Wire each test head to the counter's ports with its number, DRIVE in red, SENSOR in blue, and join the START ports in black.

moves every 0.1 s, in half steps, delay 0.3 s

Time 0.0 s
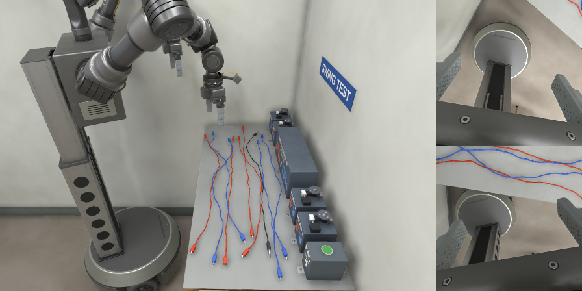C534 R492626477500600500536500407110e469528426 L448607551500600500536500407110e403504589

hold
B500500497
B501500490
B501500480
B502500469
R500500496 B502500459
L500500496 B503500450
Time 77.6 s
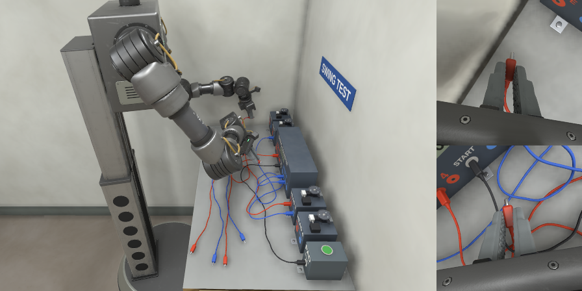C534 R537689496553585497466518408011e499632422 L539689592529593524529515405011e447639575

R525516615506468501500e521464588 L521516499505534480500
R532522607506472501500 L526522497504532482500
R540528576504480502500 L538530496503524486500
R545532540502488501500 L546534498502514492500
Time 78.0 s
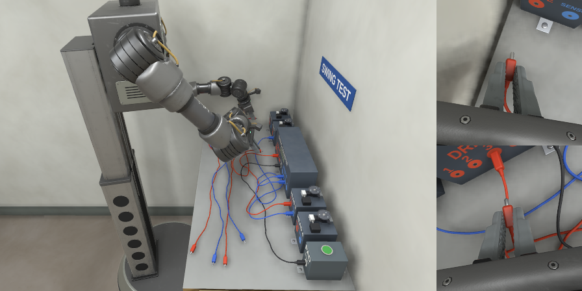C534 R541691519552584511488521403011e505625439 L543691592543588519508518402011e443639579

R533524510 L534526499
R516512499
L502500496
hold
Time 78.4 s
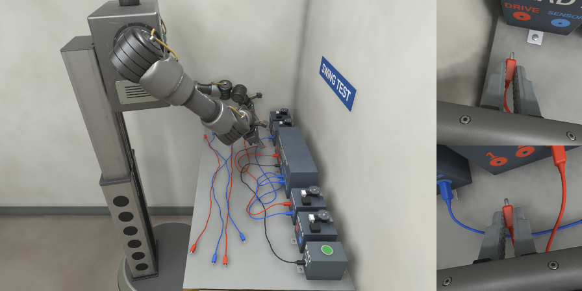C534 R548697529550585518498522402011e506620450 L550697592550585515497519402011e447637582

hold
hold
hold
R501502498
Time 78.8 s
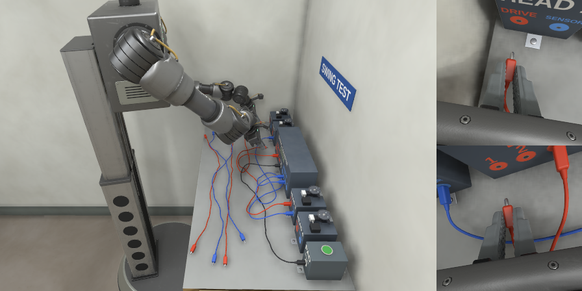C534 R548697529551584518498522403011e506620450 L550697592550585515498519402011e447637582

hold
hold
hold
hold
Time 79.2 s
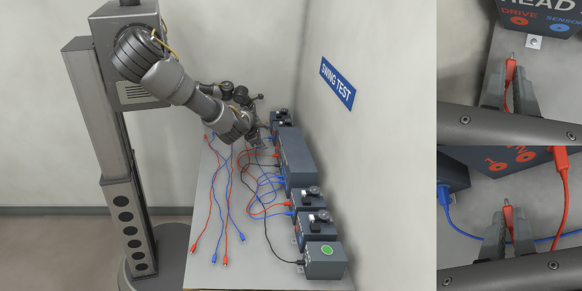C534 R549697529550584518497522403011e506620450 L550697592550585515498519402011e447637582

R515500501 L514500498
R530498502 L530498499
R540498500 L539498497
R539500497 L538500499
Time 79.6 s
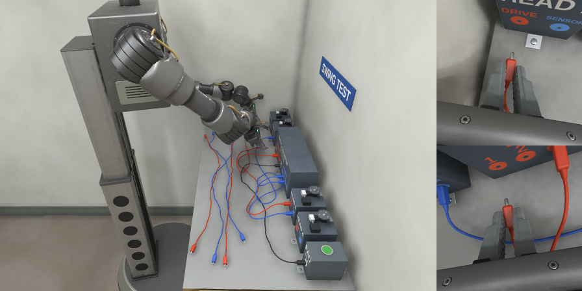C534 R549697529550584518498522403011e506620450 L551697592550585515498519402011e448637582

R532500498 L531500500
R524498501 L522498500
R518498500 L516498499
R513498500 L513500497
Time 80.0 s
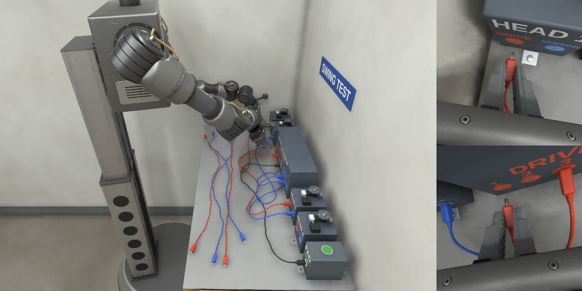C534 R556697529550585518497522403011e507617453 L558697592550585515498519402011e455635581

R513500497 L512500499
R512500499 L512498499
R512500499
L509500500
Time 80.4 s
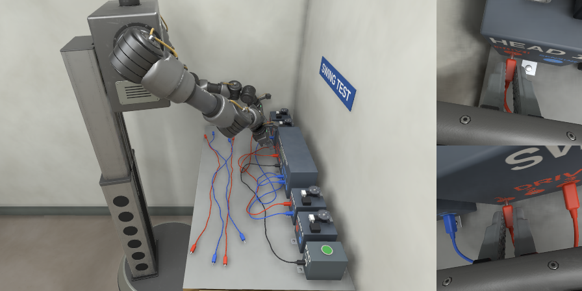C534 R559697529550585518498522403011e507616455 L560697592550585515498519402011e458634580

hold
hold
hold
R512502499502502496500 L509500500499502497500
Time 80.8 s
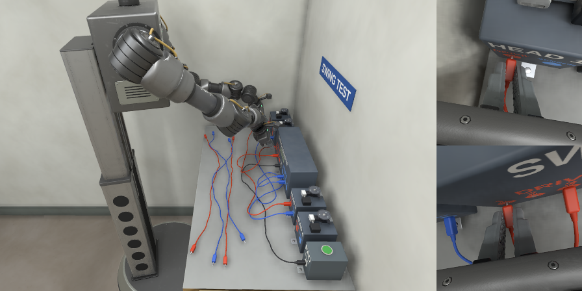C534 R560697529550585518498522402011e507616455 L561697591550585515498519402011e459633580

R518502500 L516500499500502496500
R521502499500502496500 L521500499
R521500499 L521500499500500496500
R525500499 L525500499
R527500500 L527500500
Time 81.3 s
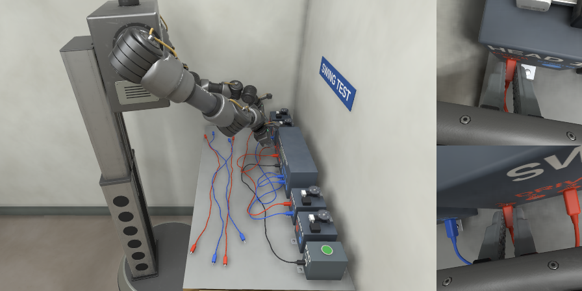C534 R560697529551584518497523403011e507616456 L562697591551585515497519402011e460633580

R529502501 L527500500
R531502500 L530500499
R531502500503502495500
hold
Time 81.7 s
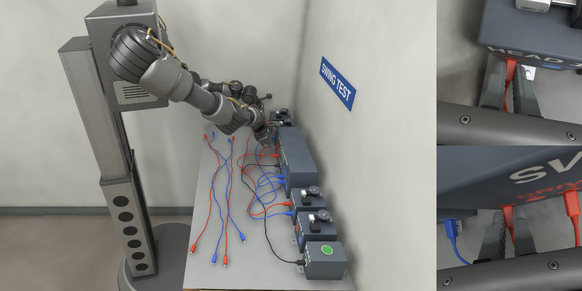C534 R560697529551584517498522402011e507615457 L562697591550585515497519402011e461632580

hold
R522500500502502496500e507494499 L521500497
R513500500e507496495 L513500500499500497500
R504500500501502498500 L504500500
